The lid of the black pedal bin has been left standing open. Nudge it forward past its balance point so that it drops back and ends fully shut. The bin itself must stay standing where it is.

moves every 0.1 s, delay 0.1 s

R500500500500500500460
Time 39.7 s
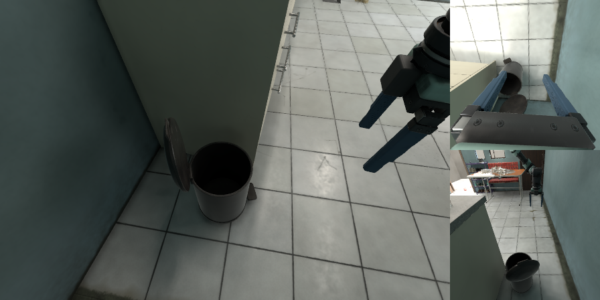C555 R557568300500600500472500404080e633507296

R493499503500499501460
R481498507500498503460
R468497512500497504460
R457496517501496506460
R451495519501495507466
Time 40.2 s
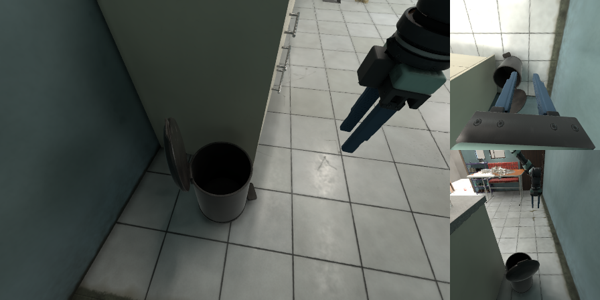C555 R547567304495600500475499403027e627509297

R450495519500495507500
R450495520500495508500
R450494519500495508500
R450494519501495508500
R450494519501495508500
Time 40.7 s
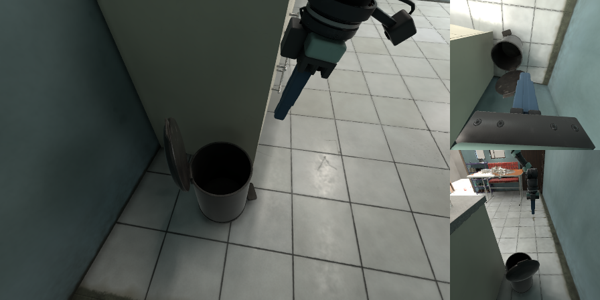C555 R520564315483598500485498401000e606512301

R449494518500495508500
R449494518500495508500
R449494518500494509500
R450494518501495509500
R449493518501495508500
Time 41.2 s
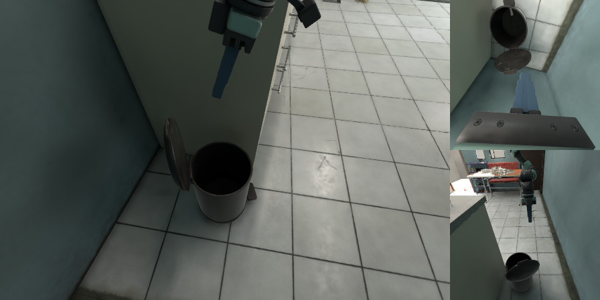C555 R492561325469595499495497400000e586508305

R449493519500495508500
R449493519500495508500
R450493518501495508500
R449493518501495509500
R449493517500495509500
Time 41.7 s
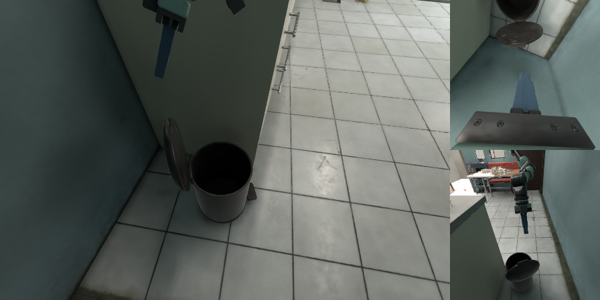C555 R465558336458590497505499400000e566499314

R455493515500495507500
R466494512500496506500
R479495506
R491497501
hold
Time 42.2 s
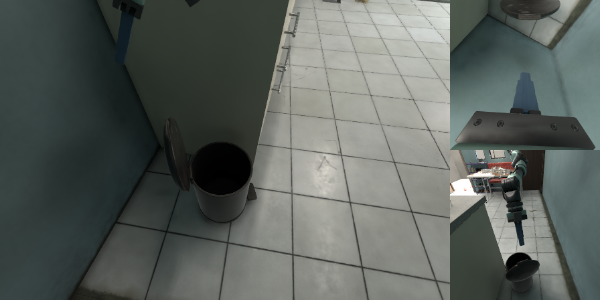C555 R447556342450586494512500401000e552488329

R500499500500500501500
hold
R500500499
hold
hold
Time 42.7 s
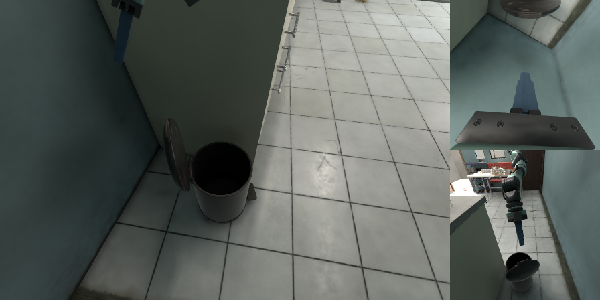C555 R447555342449586494512500401000e552488329

hold
R499503500e500505502
R500509500e500511502
R500515500e500516500
R500519500e500520500
R500524500e500521502
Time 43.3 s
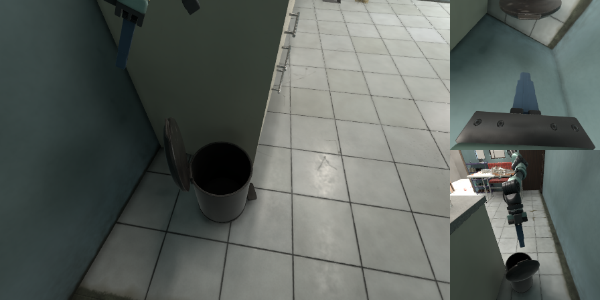C555 R447559342449586494512500401000e552492329

R500525501e500520503
R500522501e500519501
R500520500e500519500
R500518499e500519499
R500519500e500519500
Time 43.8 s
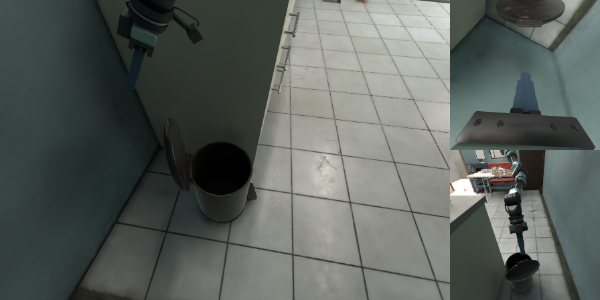C555 R447572342449586494512500401000e552504330

R500519500e500519500
R500520500e500519500
R500519500e500519500
R500519500e500519500
R500519501e500520500
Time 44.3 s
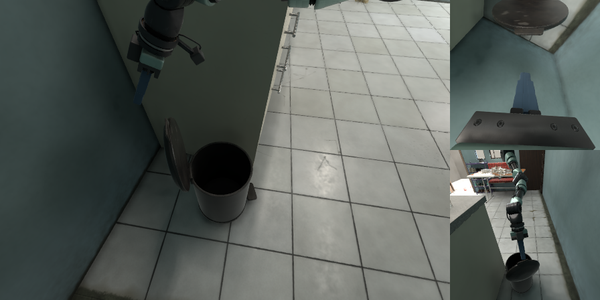C555 R447583342449586494512500401000e552514330

R500519500e500520499
R500519500e500520499
R500519500e500520500
R500520500e500520501
R500519500e500519500
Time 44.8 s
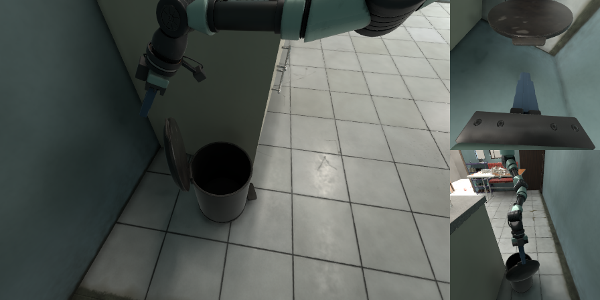C555 R447593342449586494512500401000e552525330

R500515500e500519498
R500509500e500515497
hold
hold
hold
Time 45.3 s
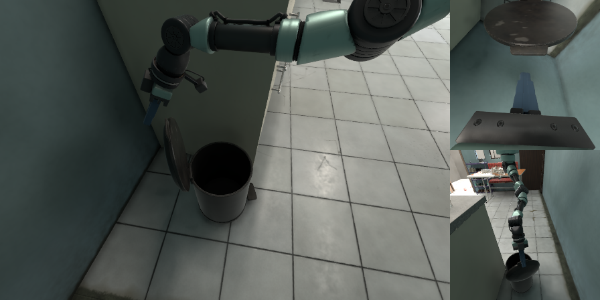C555 R447600342449586494512500401000e552534329

hold
R500503500
R500509499
R501516498
R503519499
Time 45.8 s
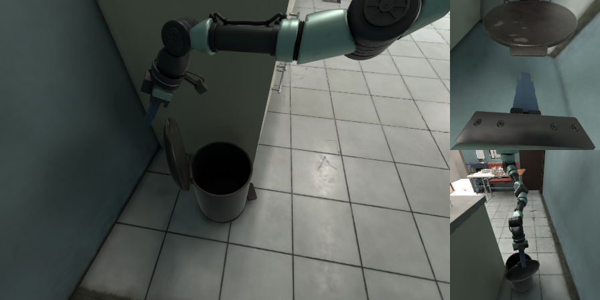C555 R447601342449586494512500401000e552533330

R507517500
R512513501
R515508503
R520503504
R524499504
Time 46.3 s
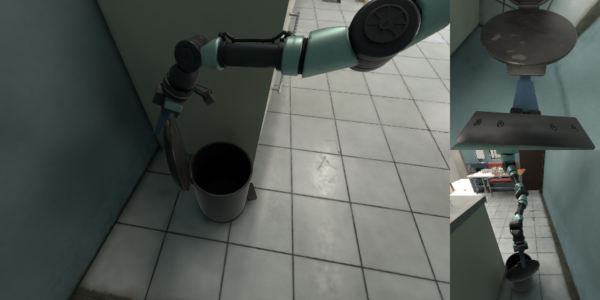C555 R452609343449586494512500401000e556539328

R529500505
R531502506
R532503506e527522491
R532504506
R531506506
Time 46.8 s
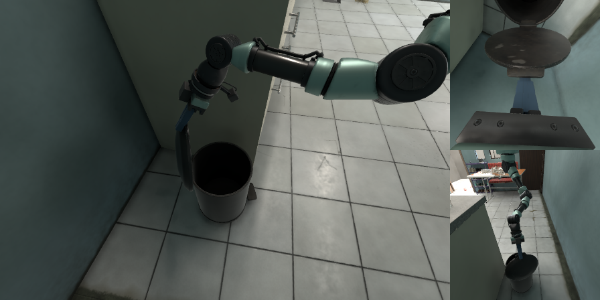C555 R467609346449586494512500401000e569550319

R531508506
R530510506
R529511506
R526511506
R521510505
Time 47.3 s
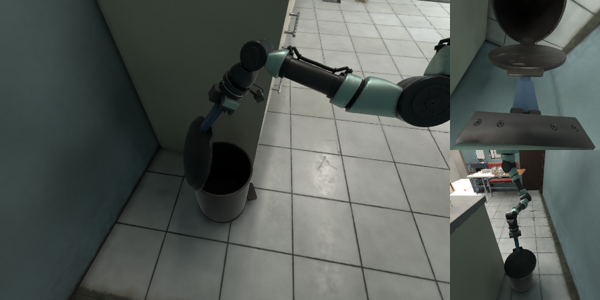C555 R484614349449586494512500401000e584560318

R512506502
R504502500
hold
hold
R505491500500500500540
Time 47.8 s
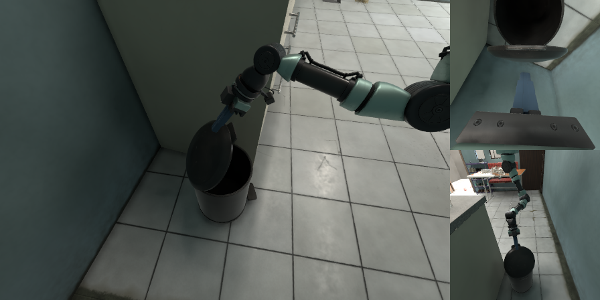C555 R490616350449586494512500401000e590563320

R511481501500500500540
R517472502500500500540e512505500
R521466503500500500540
R523463503500500500540
R522463502500500499535
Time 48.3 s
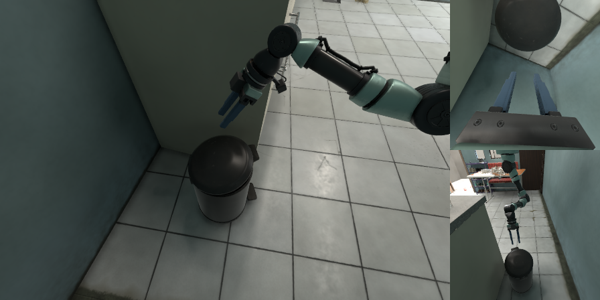C555 R497605351448585494511500401045e595565319

R518470502500500499500
R513479501
R507489501
hold
hold
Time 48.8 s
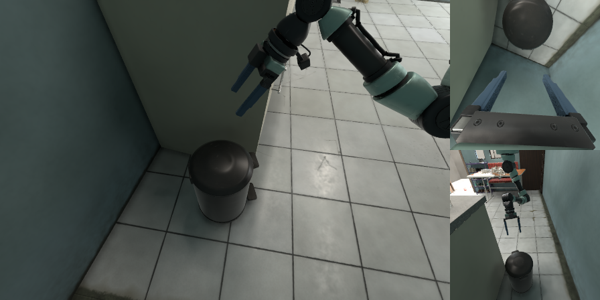C555 R506590352449586494511500401080e597565318

hold
hold
hold
hold
hold
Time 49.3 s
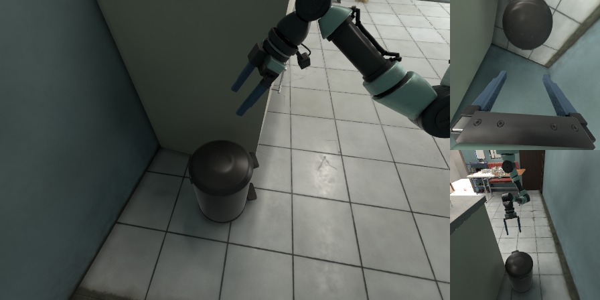C555 R506590352449586494512500401080e596565318

hold
hold
hold
hold
hold
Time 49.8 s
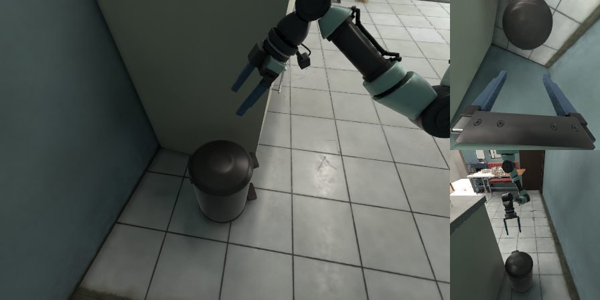C555 R506590352449586494512500401080e596565318

done
